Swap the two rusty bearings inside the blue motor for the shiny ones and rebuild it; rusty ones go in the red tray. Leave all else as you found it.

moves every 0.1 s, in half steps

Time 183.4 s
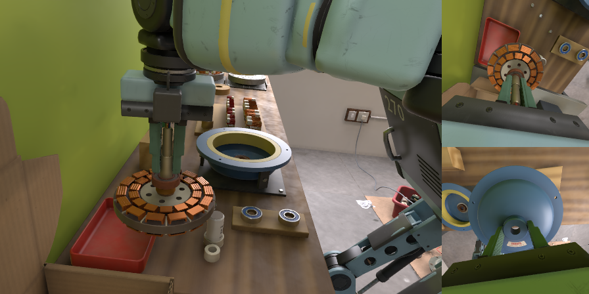C524 R523527494500600500488500599049e577491546 L483555349501600500600499508017e543501300

L423506479e466508543
L437514483e474512536
L453524486e479512530
L474534492e489518516
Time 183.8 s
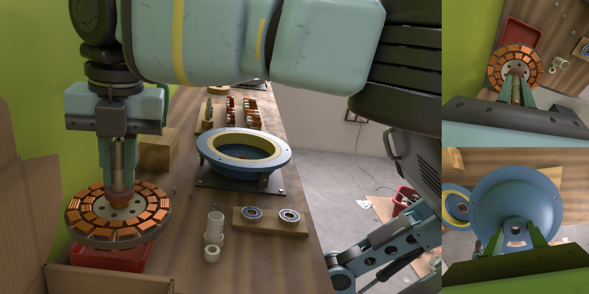C524 R523527494500600500488500599049e577491546 L470559345500600500600500508017e537504308

L489536498e496520506
L500532500e498516501
L501522502e500510500
L503516501e500508500
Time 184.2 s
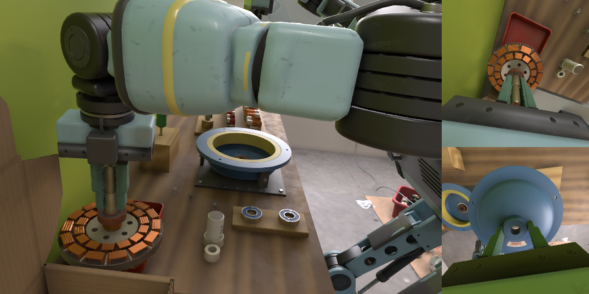C524 R523527494500600500488500599049e577491546 L467569345500600500600500508017e536508309

L503506501e498504501
L503500501
L503498501
hold
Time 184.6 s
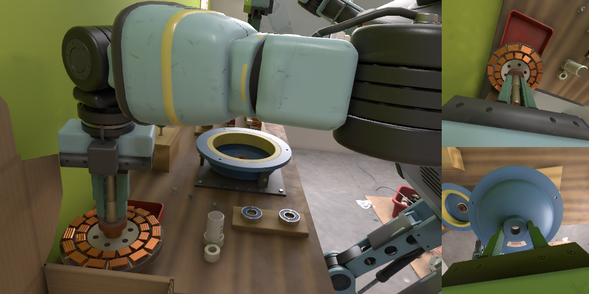C524 R523527494500600500488500599049e577491546 L467571345500600500600500508017e536509309

hold
L502500499500500500540
hold
hold
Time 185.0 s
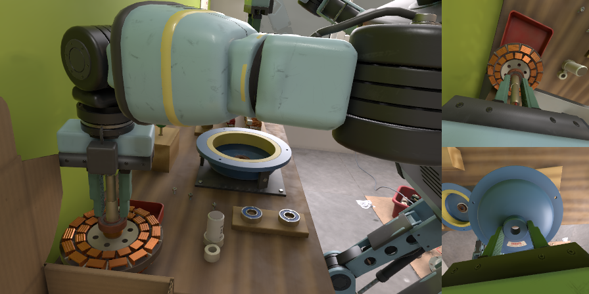C524 R523526495500600500488500599049e577491546 L467571345501600500600499508023e535509309

hold
hold
hold
hold
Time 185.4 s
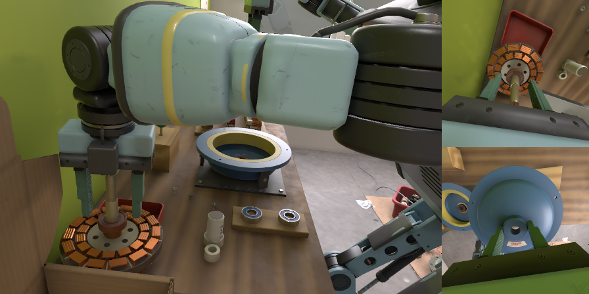C524 R523526495500600500488500599049e577491546 L467571345500600500600500508057e536509309

L501494502
L500488506
L501480523
L506480542
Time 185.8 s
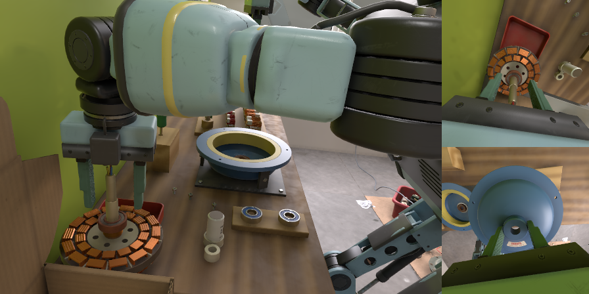C524 R523526494500600500488500599049e577491546 L467569347501600500600499508057e535508310

L518482566
L532488582e492484520
L546494588e496484514
L557500588e494488515
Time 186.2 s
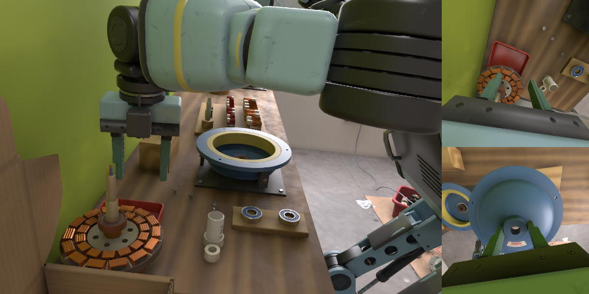C524 R523526495500600500488500599049e577491546 L475567365500600500600500508057e533505314

L564500590
L566500590
L564498590
L564500590
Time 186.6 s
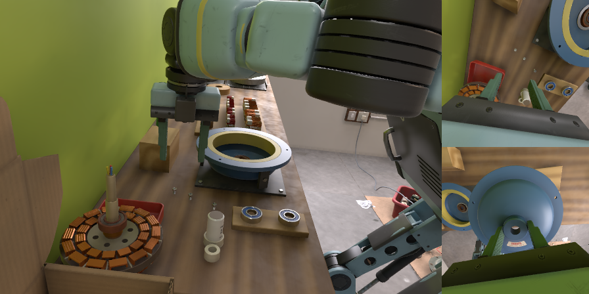C524 R523526495500600500488500599049e577491546 L489566384500600500600500508057e532504319

L566500590
L565502588e484490547
L564502588e485488556
L564500590
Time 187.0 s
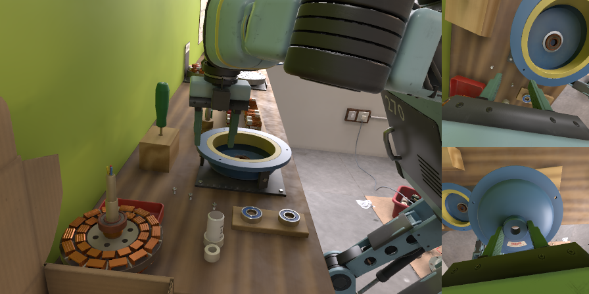C524 R523526494500600500488500599049e577491546 L503567404500600500600500508057e528502329

L566500590
L564502588
L558506579
L547512564
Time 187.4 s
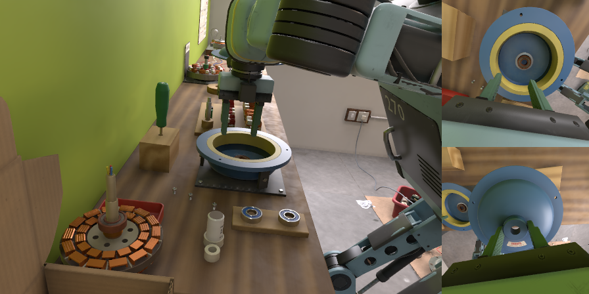C524 R523526495500600500488500599049e577491546 L516567421500600500600500508057e526501344

L532516544
L517518526
L508516510
L503510501
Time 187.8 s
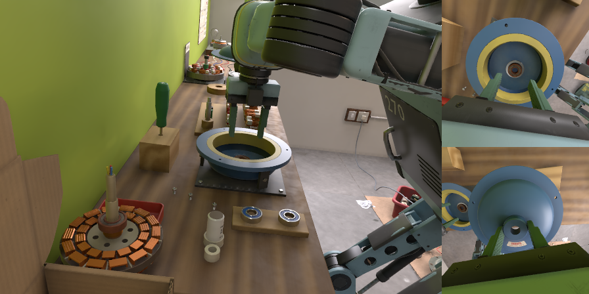C524 R523526495500600500488500599049e577491546 L520571426500600500600500508057e525503350

hold
hold
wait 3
L497500499
hold
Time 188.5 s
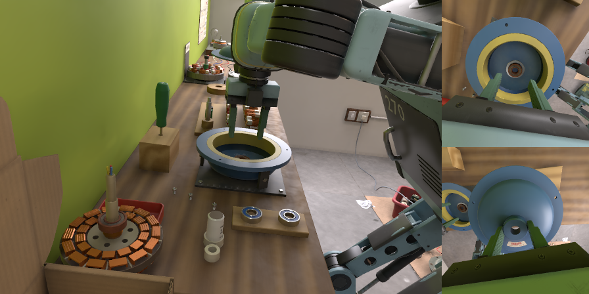C524 R523526495500600500488500599049e577491546 L520571426500600500600500508057e525504350

hold
hold
L500508500
L499518498
L499534498
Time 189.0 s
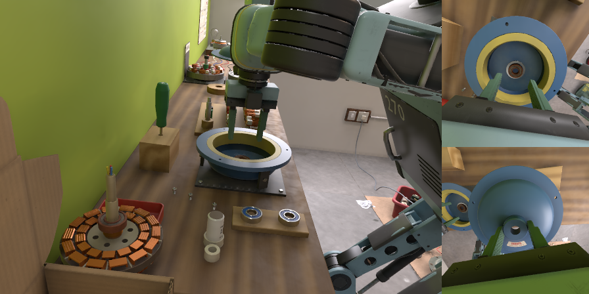C524 R523526495500600500488500599049e577491546 L520573426500600500600500508057e525505350

L497544499e497520505
L497548499e498516507
L500544500e498518507
L500532500
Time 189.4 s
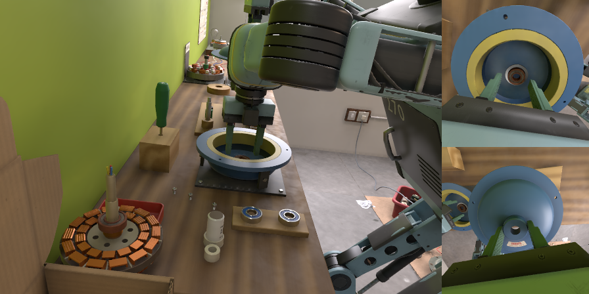C524 R523526495500600500488500599049e577491546 L519582426500600500600500508057e525509351

L500522500
L500514500
L500508500
hold
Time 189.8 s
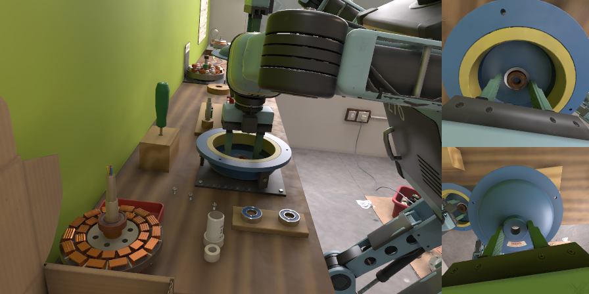C524 R523526495500600500488500599049e577491546 L519586426500600500600500508057e525511351

hold
L500500500500500500460
L502500499500500500460
L502500499500500500460
hold
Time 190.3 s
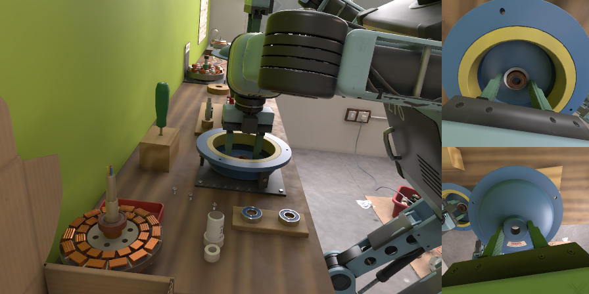C524 R523526495500600500488500599049e577491546 L519586426500600500600500508056e525511351

hold
L500498500500500500460
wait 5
L498498501
L498492501
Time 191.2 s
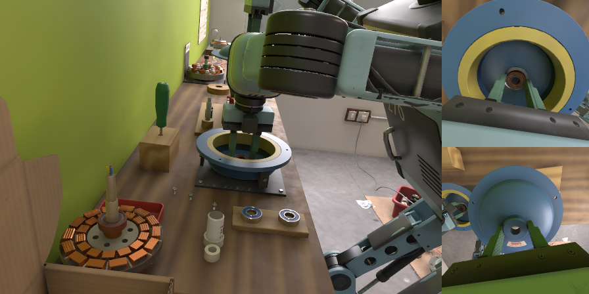C524 R523526495500600500488500599049e577491546 L520586426500600500600500508039e525511351

L497482499
L499470498
L502454499
L499442496
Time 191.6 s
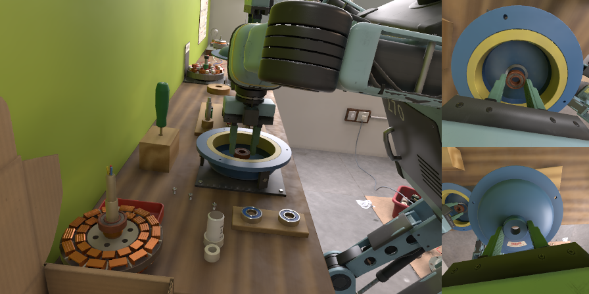C524 R523526495500600500488500599049e577491546 L519580426500600500600500508039e525508350

L487440486
L475450468500502500500
L455466448500504500500
L441484431500506500500
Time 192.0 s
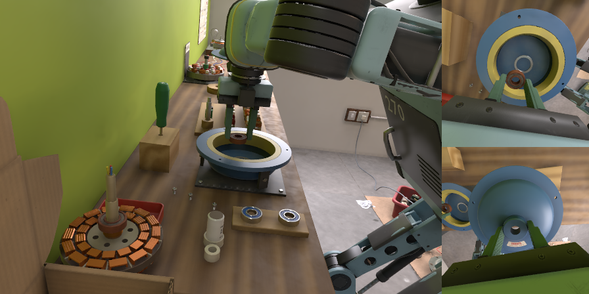C524 R523526495500600500488500599049e577491546 L515570421500600500600500507039e526503344

L431494420500506500500
L428500417500506500500
L427500415500506500500
L425500416500506500500e512500454
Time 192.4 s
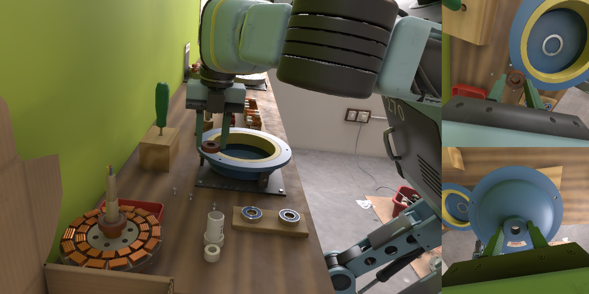C524 R523526495500600500488500599049e577491546 L500569404500600500600500502039e528505331

L427500415498506501500
L427500415499508503500
L427502415500508500500
L426500417500506500500
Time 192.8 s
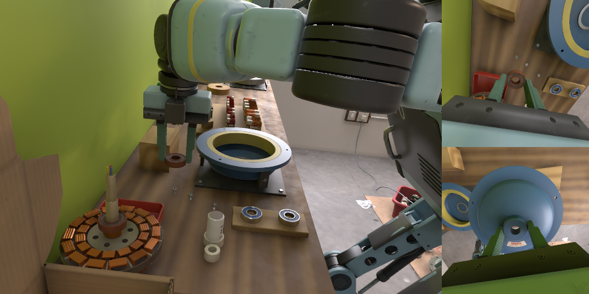C524 R523527495500600500488500599049e577491546 L484569386500600500600500497039e530506323

L435506425499506503500
L445510436
L463516458500504500500
L479518475500502500500
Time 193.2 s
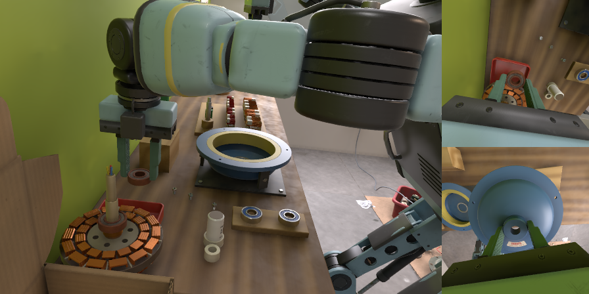C524 R523526495500600500488500599049e577491546 L471571371500600500600500494038e530509322

L490514491
L497508497
L500504500
hold
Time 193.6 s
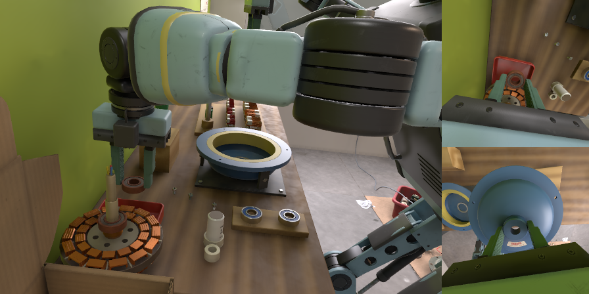C524 R523526495500600500488500599049e577491546 L469574369500600500600500493038e530510322

hold
L500508500
L497518499
L493534498
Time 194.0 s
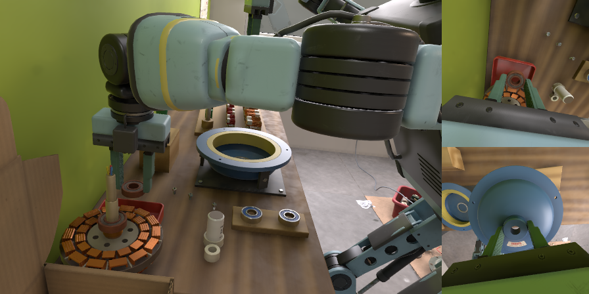C524 R523526495500600500488500599049e577491546 L469577369500600500600500493038e530511322

L491544499
L496552499
L497548499
L497538499
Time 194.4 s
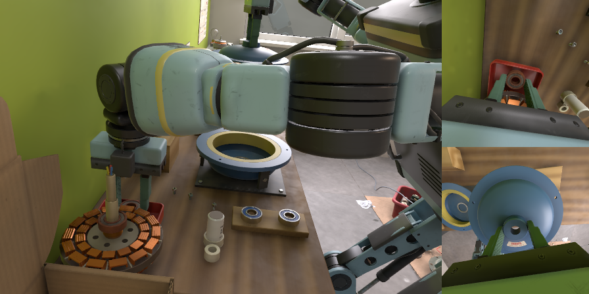C524 R523526495500600500488500599049e577491546 L468586369500600500600500493038e529516324

L500526500
L500516500
L500508500
hold
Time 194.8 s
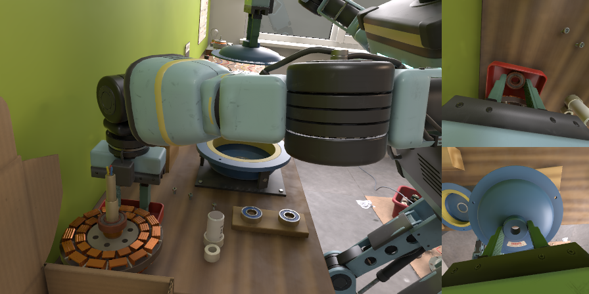C524 R523526495500600500488500599049e577491546 L467590369500600500600500493038e529518324

hold
hold
L500500500500500500514
hold
hold
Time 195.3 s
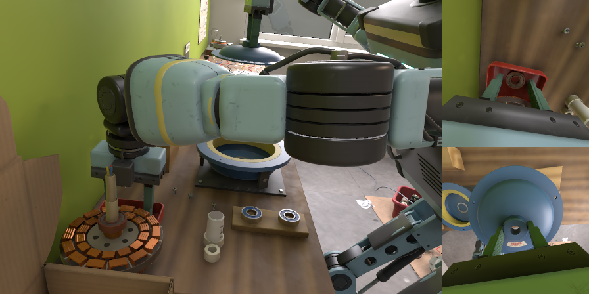C524 R523526495500600500488500599049e577491546 L467590369500600500600500493052e529519324

hold
L502494499
L502482499
L502464499
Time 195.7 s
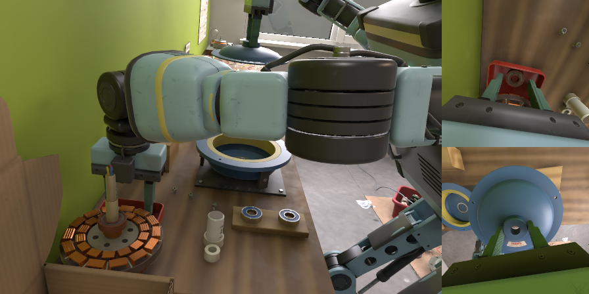C524 R523526495500600500488500599049e577491546 L468588369500600500600500493052e529518324

L502444499
L513434500
L528432503e511456475
L553444506500498500504
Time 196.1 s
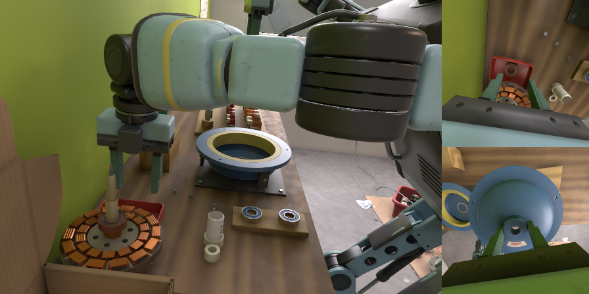C524 R523527495500600500488500599049e577491546 L472574369500600500600500493052e530510320

L577460508500496500500
L594476509500494500500
L604490509499494498500
L609498510501494497500
